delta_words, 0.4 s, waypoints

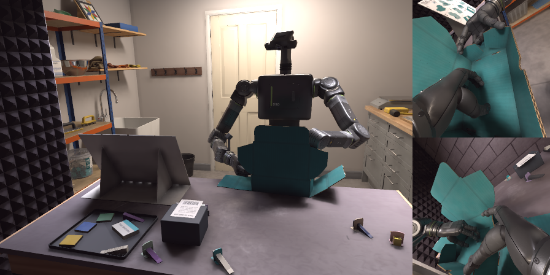R 209 433 1176, 93 14 -35, -35 -5 -94, 96, tips 17 -30 114, 21 106 124, 6 114 122, -10 41 66, -21 39 59. L 329 497 1120, 0 100 -1, 100 1 8, 49, tips 15 -16 124, 23 -79 125, 6 -82 125, -10 -41 64, -21 -39 58. Base. Camera 1414, -1 24 97, 100 4 0

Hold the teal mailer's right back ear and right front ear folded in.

R left 1 down 15 tipaway 1t494506503i500500500m488498503r500500500l500500500 L right 3 down 13 away 2 tipaway 1 open 6t501504501i501496500m500500500r500500500l500500499 B500500500
